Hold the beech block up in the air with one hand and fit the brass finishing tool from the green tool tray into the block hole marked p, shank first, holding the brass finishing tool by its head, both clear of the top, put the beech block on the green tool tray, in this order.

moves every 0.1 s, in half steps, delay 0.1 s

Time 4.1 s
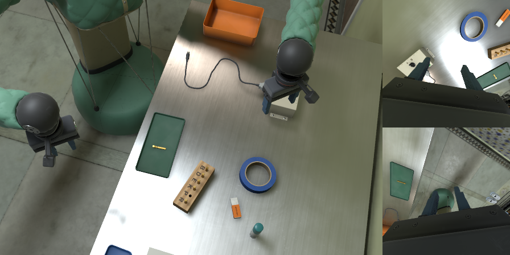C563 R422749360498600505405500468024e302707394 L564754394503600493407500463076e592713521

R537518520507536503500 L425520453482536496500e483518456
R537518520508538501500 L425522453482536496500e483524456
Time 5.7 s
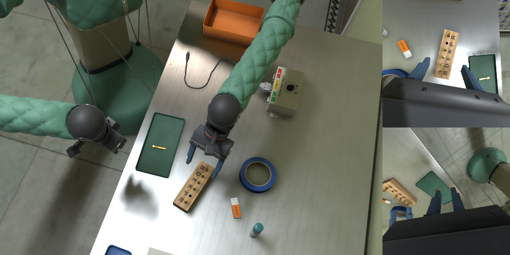C563 R453767374519596521426500567024e318708387 L511781357474587458415500553076e580738495

R538518519507538493500 L497512500
R537518518504536492500 L498502501
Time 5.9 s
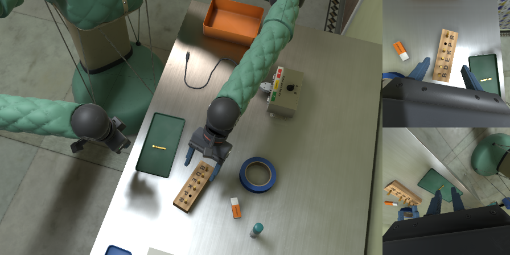C563 R457769376524595521436500577024e319708386 L510783357473587458416500554076e580739495

R537518518504536492500
R536516519504534492500
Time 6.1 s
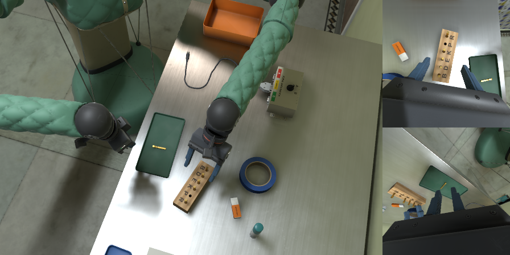C563 R461771377529594519447500585024e320709386 L510783357473587458416500554076e580739495

R530512518503528493500
R522508514502522496500
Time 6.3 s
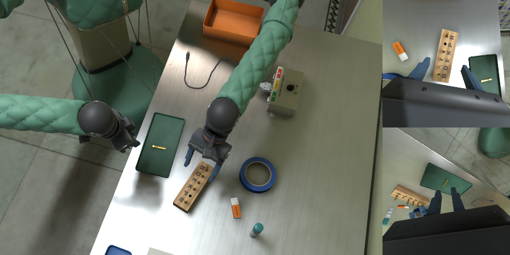C563 R464773379533593516456500590024e321709385 L510783357473586458416500554076e580739495

R513504508500514497500
R506500505
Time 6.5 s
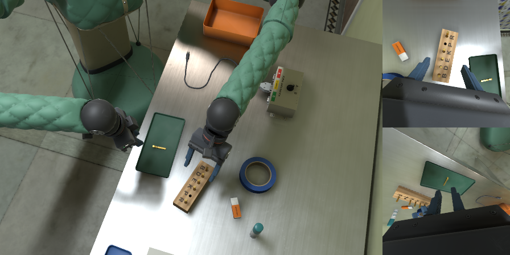C563 R466774380535593515461500592024e321709385 L510783357473586458416500554076e580739495

hold
hold
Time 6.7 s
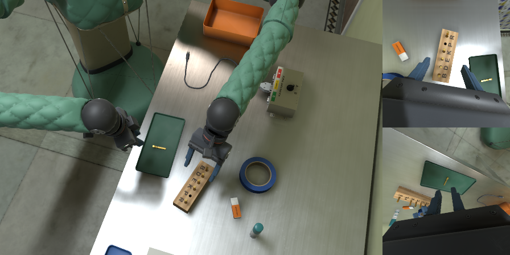C563 R466774380535592515462500592024e321710385 L510783357473587458416500554076e580739495

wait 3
R501494504 L501494504
hold
L501494504
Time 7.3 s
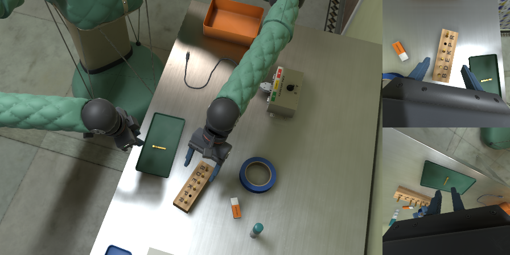C563 R466774380535592515461500592024e321709385 L510782357473587458416500554076e580739495

hold
hold
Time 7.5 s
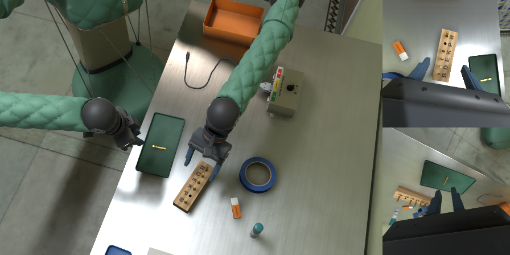C563 R466774380535592515461500592024e321709385 L510782357473587458416500554076e580739495

L501512502
L501528502
L503544500
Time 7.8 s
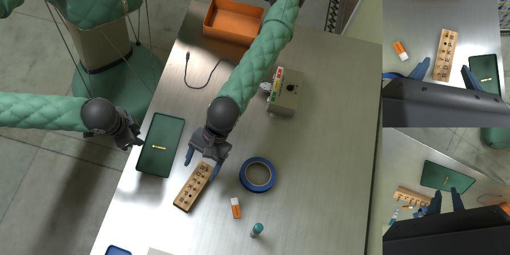C563 R466774380535592515461500592024e321709385 L510784357473587458416500554076e580741495

L503550500500500500492
L502550503
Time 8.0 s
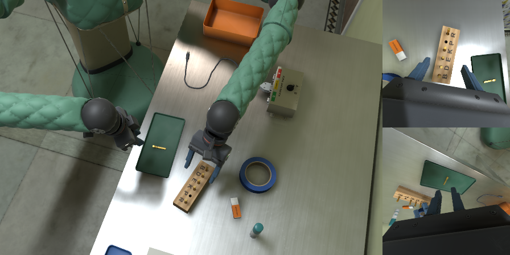C563 R466774380535592515461500592024e321709385 L511789357473587458416500554076e579744495

R501496504 L501540504499500498488e493526493
L500528503e493518493
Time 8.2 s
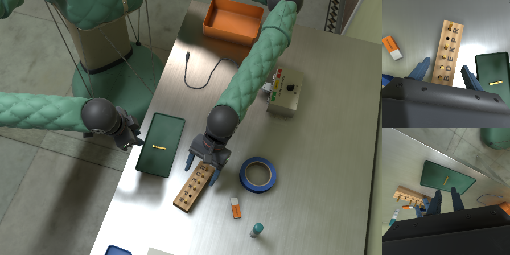C563 R466774380535592515461500592024e321709385 L511794357473587458416500554064e579746495

L500518503e491516491
Le491512487
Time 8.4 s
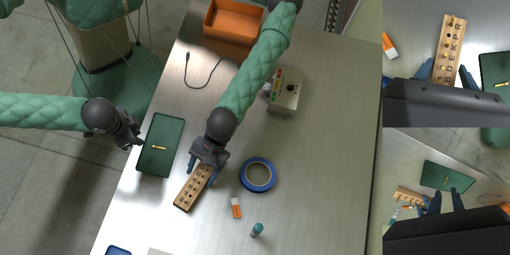C563 R466773380535592515461500592024e321709385 L511797357473587458416500554064e579747495

Re512500496 L501500502
hold
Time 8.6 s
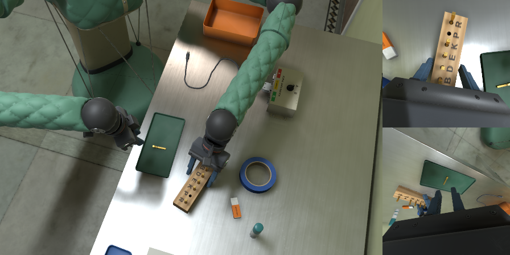C563 R466774380535592515461500592024e321709385 L511798357474587458416500554064e579747495

L500496503500500500474
hold
